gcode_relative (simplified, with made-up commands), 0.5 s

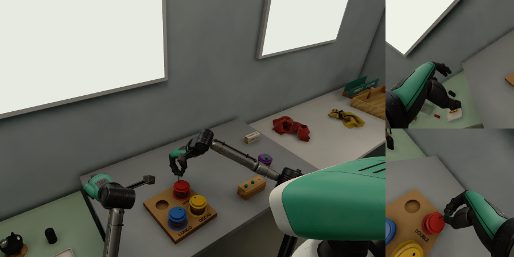R 636 -39 132, 0 0 -100, 95 30 0, 5, tips 15 35 125, 24 54 125, 7 55 126, -10 42 58, -21 41 53. L 588 262 212, 34 3 -94, -94 -7 -34, 80, tips 15 1 124, 24 -94 125, 7 -94 125, -10 -40 66, -22 -39 59. Base. Camera -44 382 852, 69 -49 -54, -56 -82 3

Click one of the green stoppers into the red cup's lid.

T1 G91 G1 X0.1 Y0.2 Z-1.3 A0.0 B0.0 C0.0 S0.0
T2 G91 G1 X0.0 Y0.0 Z0.0 A0.0 B0.0 C0.0 S79.9
